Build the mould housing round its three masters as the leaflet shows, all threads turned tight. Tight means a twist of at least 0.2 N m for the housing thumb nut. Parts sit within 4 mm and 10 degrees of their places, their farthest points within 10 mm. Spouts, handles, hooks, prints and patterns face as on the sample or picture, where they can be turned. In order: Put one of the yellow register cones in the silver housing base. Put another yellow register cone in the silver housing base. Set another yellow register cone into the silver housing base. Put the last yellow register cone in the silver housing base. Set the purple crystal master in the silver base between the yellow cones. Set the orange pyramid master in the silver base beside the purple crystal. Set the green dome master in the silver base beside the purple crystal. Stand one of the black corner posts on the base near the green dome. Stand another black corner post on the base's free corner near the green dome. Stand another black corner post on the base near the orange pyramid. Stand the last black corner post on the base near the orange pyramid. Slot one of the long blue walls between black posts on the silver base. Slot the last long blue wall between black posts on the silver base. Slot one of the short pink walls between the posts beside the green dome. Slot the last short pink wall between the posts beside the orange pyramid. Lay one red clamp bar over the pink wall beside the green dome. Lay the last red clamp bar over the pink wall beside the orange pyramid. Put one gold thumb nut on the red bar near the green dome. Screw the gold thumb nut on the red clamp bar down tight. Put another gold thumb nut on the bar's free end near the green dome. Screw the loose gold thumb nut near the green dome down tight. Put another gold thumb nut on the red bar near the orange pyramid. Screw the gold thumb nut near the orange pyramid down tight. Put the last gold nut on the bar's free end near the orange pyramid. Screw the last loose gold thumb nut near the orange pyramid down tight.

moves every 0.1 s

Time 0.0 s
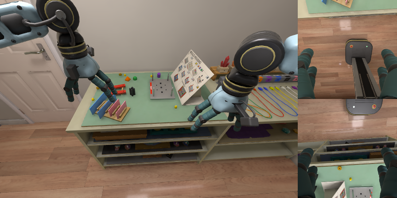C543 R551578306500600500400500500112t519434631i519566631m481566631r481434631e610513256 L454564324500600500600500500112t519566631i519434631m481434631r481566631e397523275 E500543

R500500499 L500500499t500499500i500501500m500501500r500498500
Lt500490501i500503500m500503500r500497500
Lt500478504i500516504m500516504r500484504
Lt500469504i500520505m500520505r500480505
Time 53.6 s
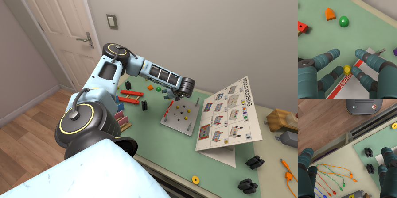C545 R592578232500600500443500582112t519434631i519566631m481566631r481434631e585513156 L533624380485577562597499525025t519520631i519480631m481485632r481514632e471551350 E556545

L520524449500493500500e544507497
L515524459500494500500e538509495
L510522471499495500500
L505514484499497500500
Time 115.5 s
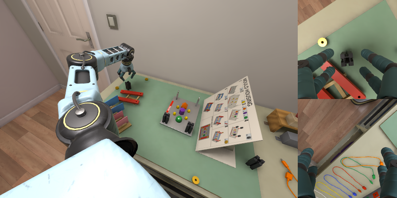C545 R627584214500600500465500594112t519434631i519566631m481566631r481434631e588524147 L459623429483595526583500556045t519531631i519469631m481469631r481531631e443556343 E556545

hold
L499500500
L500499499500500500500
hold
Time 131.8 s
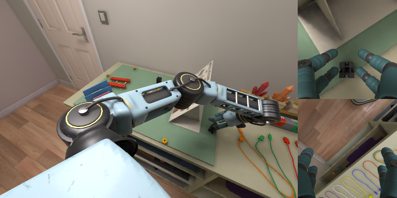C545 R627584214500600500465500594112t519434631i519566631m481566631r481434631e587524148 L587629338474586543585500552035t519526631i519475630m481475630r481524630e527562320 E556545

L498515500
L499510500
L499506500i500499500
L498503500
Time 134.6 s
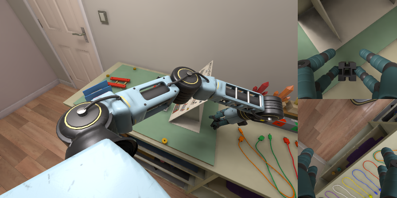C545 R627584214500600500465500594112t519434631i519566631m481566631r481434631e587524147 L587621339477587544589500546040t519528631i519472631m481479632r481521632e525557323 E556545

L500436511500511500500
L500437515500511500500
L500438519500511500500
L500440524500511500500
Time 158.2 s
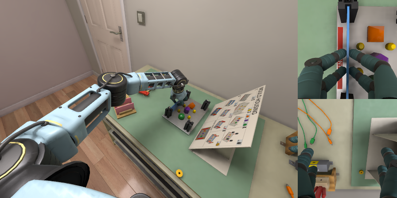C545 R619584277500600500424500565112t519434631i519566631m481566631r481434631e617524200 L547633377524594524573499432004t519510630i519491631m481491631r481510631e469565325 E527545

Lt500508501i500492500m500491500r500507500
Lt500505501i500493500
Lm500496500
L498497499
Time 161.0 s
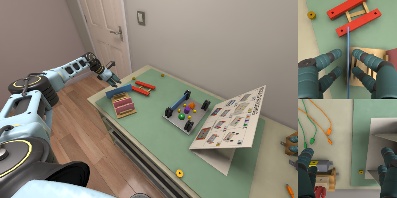C545 R619584277500600500424500565112t519434631i519566631m481566631r481434631e617524200 L447620407546585526550500413017t519516631i519483631m481483631r481517631e413562317 E527545

hold
hold
hold
hold
L502499498
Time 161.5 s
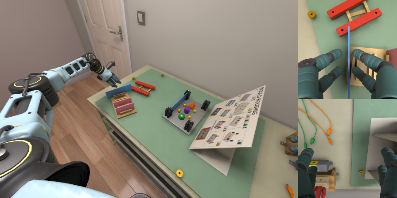C545 R619584277500600500424500565112t519434631i519566631m481566631r481434631e617524200 L447620407546585526550500413017t519516631i519483631m481483631r481517631e413562317 E527545

hold
hold
hold
L500500499t500499500m500501500r500499500
L501509498t500498499i500503499m500504499r500497499
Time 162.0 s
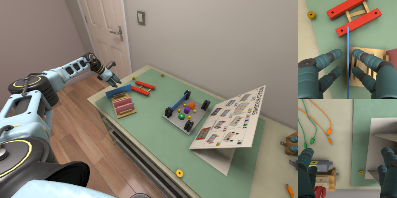C545 R619584277500600500424500565112t519434631i519566631m481566631r481434631e617524200 L447620407546585526550500413017t519516631i519483631m481483631r481517631e412562317 E527545

L501519497500501500500t500493497i500511496m500512496r500489496e505504502
L501526497t500498499i500503499m500504499r500497499
L501527498t500494498i500509497m500509496r500491496
L500524498t500503502i500496502m500495502r500505502
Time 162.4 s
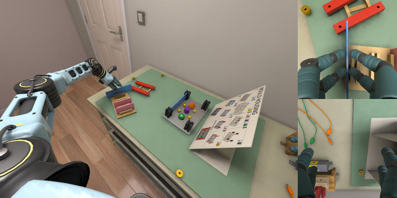C545 R619584277500600500424500565112t519434631i519566631m481566631r481434631e617524200 L447628407546585526549500413006t519511629i519490629m481491629r481510629e414565318 E527545

L500520498m500494502
L500514498m500492503r500506503
L500509499m500496502
Lm500499501r500501501
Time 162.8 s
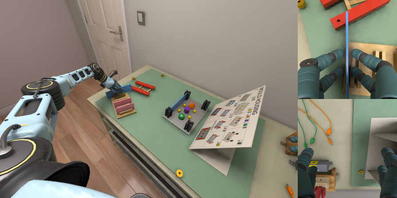C545 R619584277500600500424500565112t519434631i519566631m481566631r481434631e617524200 L447634406546585526549500413012t519514631i519486630m481485631r481515631e416567318 E527545

Li500499501
hold
hold
Lt500496500i500505500m500506500r500494500
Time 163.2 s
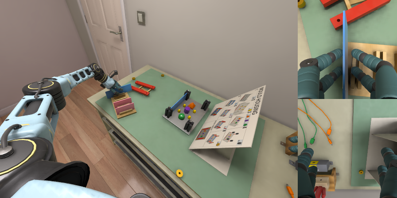C545 R619584277500600500424500565112t519434631i519566631m481566631r481434631e617524200 L447635406546585526549500413013t519514631i519485631m481485631r481515631e416567318 E527545

hold
Lt500495500i500506500m500506500r500494500
Lt500495500i500505500m500506500r500494500
Lt500495500i500505500m500506500r500494500
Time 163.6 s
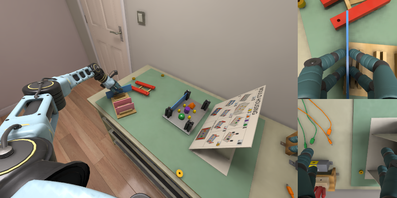C545 R619584277500600500424500565112t519434631i519566631m481566631r481434631e617524200 L447635407546585526549500413004t519510631i519490631m481491632r481510632e416567318 E527545

Lt500499500i500502499m500503499r500498499
Lt500492496i500515493m500515492r500485492
Lt500483489i500528482m500529481r500472481
Lt500476484i500536473m500536472r500463472
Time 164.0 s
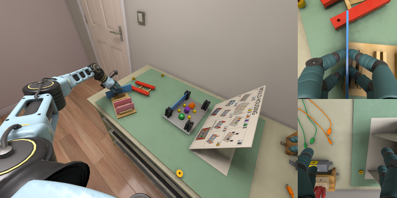C545 R619584277500600500424500565112t519434631i519566631m481566631r481434631e617524200 L447635406546585526549500413000t519507630i519493631m481493631r481507631e416567318 E527545

Lt500477486i500535474
Lt500478487i500534475r500465474
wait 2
L500490498
L501479498
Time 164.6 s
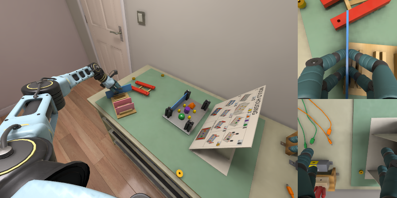C545 R619584277500600500424500565112t519434631i519566631m481566631r481434631e617524200 L447633406546585526549500413000t519507630i519493630m481493631r481507631e416567318 E527545

L509466494500499500500
L519458490500498500500
L534459484500497500500
L545466479500496500500
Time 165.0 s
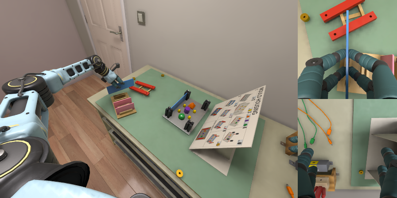C545 R619584277500600500424500565112t519434631i519566631m481566631r481434631e617524200 L455620403545585527552500414000t519507630i519493630m481493631r481507631e410562315 E527545

L553474475500496499500
L557479475500497499500
L558484474500497499500
L559487474500497499500e509494507
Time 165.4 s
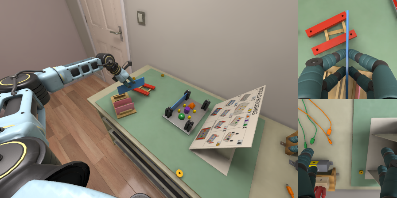C545 R619584277500600500424500565112t519434631i519566631m481566631r481434631e617524200 L475613395544585530556500417000t519507630i519493630m481493631r481507631e408559314 E527545

L558489473500496499500e512495509
L559490473500496500500e517493512
L558492473500496500500
L559493473500497500500
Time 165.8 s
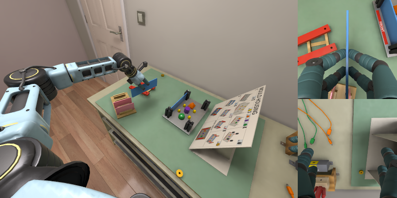C545 R619584277500600500424500565112t519434631i519566631m481566631r481434631e617524200 L494610387542585532559501419000t519506630i519493630m481493631r481507631e414556318 E527545

L559495473500497499500
L559496474500497499500
L559496474500496499500
L558497474500496500500
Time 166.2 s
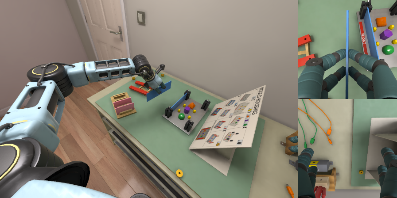C545 R619584277500600500424500565112t519434631i519566631m481566631r481434631e617524200 L518608377541585534563500423000t519506630i519493630m481493631r481507631e425556324 E527545

L558498473500496500500
L558499473500497499500
L558501473500497499500
L559502473500497499500e554500505
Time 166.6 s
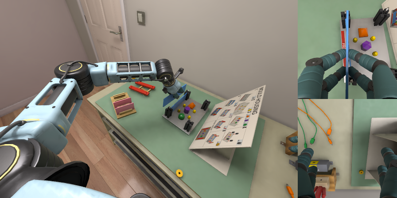C545 R619584277500600500424500565112t519434631i519566631m481566631r481434631e617524200 L536608369540585535566500425000t519506630i519493630m481493631r481507631e441556328 E527545

L558503473500496500500e555500501
L558504474501496500500e559499497
L557507474501496500500
L555510475501497499500
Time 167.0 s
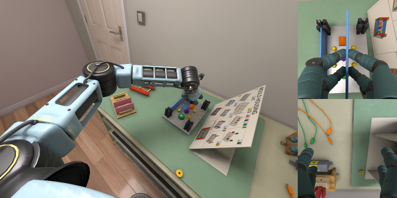C545 R619584277500600500424500565112t519434631i519566631m481566631r481434631e616524200 L560611359537585537570501429000t519506630i519493630m481494631r481507631e461556328 E527545

L544513479500497499500
L531515485
L516510492
hold
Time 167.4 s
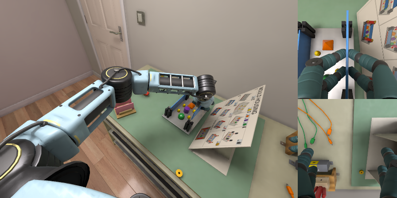C545 R619584277500600500424500565112t519434631i519566631m481566631r481434631e616524200 L571615354536585538572500430000t519506630i519493630m481494631r481507631e475559324 E527545

L499501499
hold
hold
Lt500479488r500465473
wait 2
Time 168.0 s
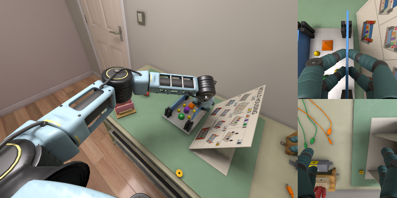C545 R619584277500600500424500565112t519434631i519566631m481566631r481434631e616524200 L571616354537585538572500430000t519507630i519493630m481493631r481507631e475559324 E527545

L497499500
hold
hold
hold
L498503499500499500500
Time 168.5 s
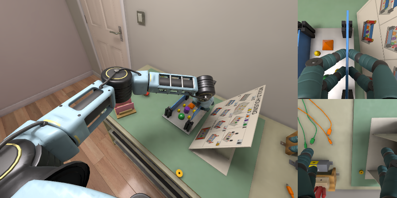C545 R619584277500600500424500565112t519434631i519566631m481566631r481434631e616524200 L571616354537585538572500430000t519507630i519493630m481493631r481507631e475559324 E527545

L498507499500498499500
L498510499
L498509499
L498507499
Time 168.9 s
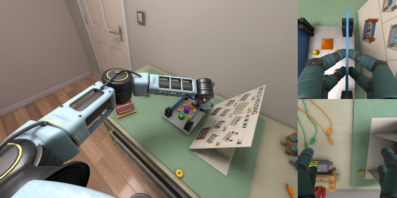C545 R619584277500600500424500565112t519434631i519566631m481566631r481434631e616524200 L570619354537585539573500432000t519507630i519493630m481493631r481507631e475560324 E527545

L498506499
L498504499
hold
hold
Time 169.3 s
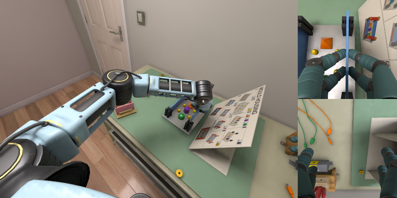C545 R619584277500600500424500565112t519434631i519566631m481566631r481434631e616524200 L570620354537585539573500431000t519507630i519493630m481493631r481507631e475561323 E527545

hold
L499508499
L499516499
L499522499
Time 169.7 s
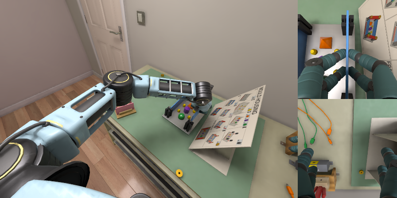C545 R619584277500600500424500565112t519434631i519566631m481566631r481434631e616524200 L571623354537585539573500431000t519507630i519493630m481493631r481507631e475562323 E527545

L498522499
L498521499
L498519499
L498516499
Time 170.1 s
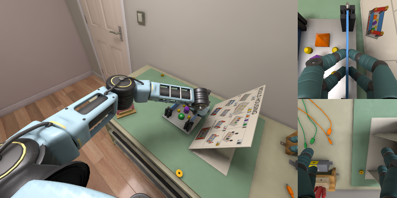C545 R619584277500600500424500565112t519434631i519566631m481566631r481434631e616524200 L571630354537585538573500432000t519507630i519493630m481494631r481507631e476566322 E527545

L498513499
L498510499
L498508499
L498505499
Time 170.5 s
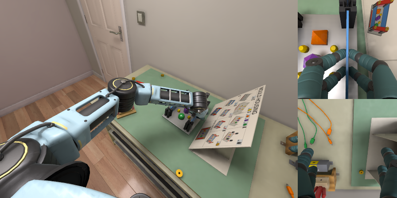C545 R619584277500600500424500565112t519434631i519566631m481566631r481434631e616524200 L571634354537585539573500431000t519507630i519493630m481493631r481507631e477568322 E527545

L498504499
hold
hold
hold
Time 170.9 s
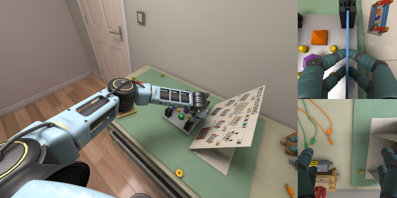C545 R619584277500600500424500565112t519434631i519566631m481566631r481434631e617524201 L571634354537585539573500431000t519507630i519493630m481493631r481507631e477568322 E527545

L499500500
hold
hold
hold
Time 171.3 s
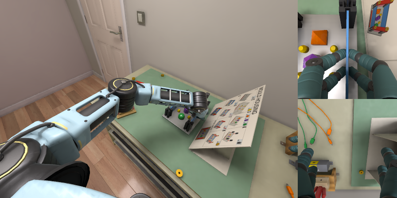C545 R619584277500600500424500565112t519434631i519566631m481566631r481434631e616524200 L571634354537585539573500431000t519507630i519493630m481493631r481507631e477568322 E527545

L499499499
hold
hold
hold
hold
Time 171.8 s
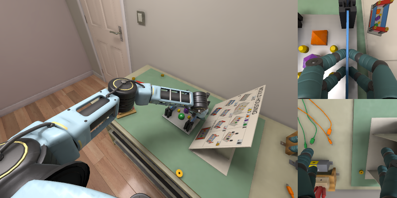C545 R619584277500600500424500565112t519434631i519566631m481566631r481434631e616524200 L571634354536585539573500431000t519507630i519493630m481493631r481507631e477568321 E527545

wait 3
Lt500483491i500529481m500530479r500471480
Lt500493497i500512494m500513494r500488494
Lt500501500i500499500m500499500r500501500
Lt500503500i500497500m500497500r500503500
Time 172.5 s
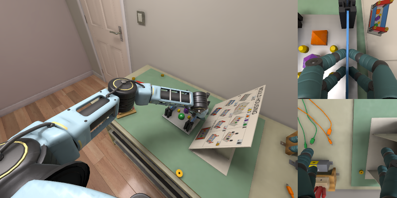C545 R619584277500600500424500565112t519434631i519566631m481566631r481434631e616524200 L571634354537585539573500431000t519508630i519492631m481492631r481508631e477568321 E527545

Lt500504500i500495500m500496500r500504500
Lt500508500i500492500m500491499r500508500
Lt500506501
Li500496500m500495500r500505500
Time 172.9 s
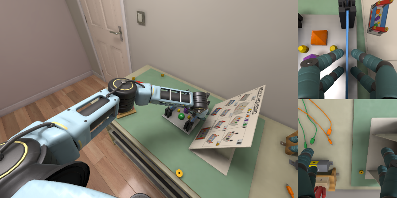C545 R619584277500600500424500565112t519434631i519566631m481566631r481434631e616524200 L571634354537585539573500431014t519515631i519485631m481485631r481515631e477568321 E527545

L498498500r500502500
L498491500499500500500
L497481500499500501500
L493464501498502502500
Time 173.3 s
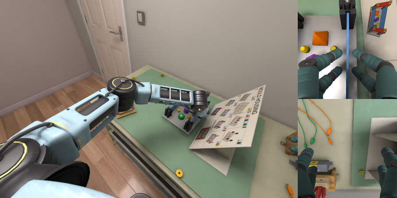C545 R619584277500600500424500565112t519434631i519566631m481566631r481434631e616524200 L571632354536585538573499431017t519516631i519484631m481483631r481517631e476567322 E527545

L487451502497504503500
L473454505496505504500
L458466508496505504500
L446481511496505504500
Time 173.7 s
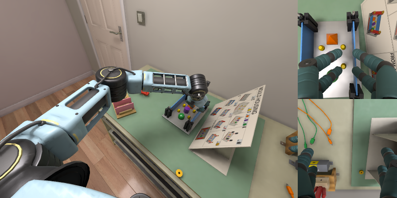C545 R619584277500600500424500565112t519434631i519566631m481566631r481434631e616524200 L565618355535587534570500428017t519516631i519484631m481483631r481517631e468559326 E527545

L440491512496505505500
L438497513496505505500
L438499513496505505500
L438499513496505505500
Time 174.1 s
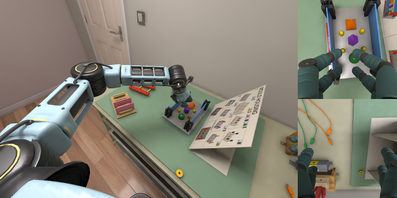C545 R619584277500600500424500565112t519434631i519566631m481566631r481434631e617524200 L542615360532591527565500424017t519516631i519484631m481483631r481517631e449557329 E527545

L437500512496506505500
L437500512496506505500
L437500513496505506500
L438499513496505506500
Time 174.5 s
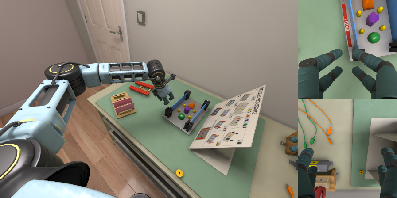C545 R619584277500600500424500565112t519434631i519566631m481566631r481434631e617524200 L523615364529593522560500420017t519516631i519484631m481483631r481517631e432557326 E527545

L438499513496505506500
L438500512496505505500
L438500512496505505500
L438500512497505505500
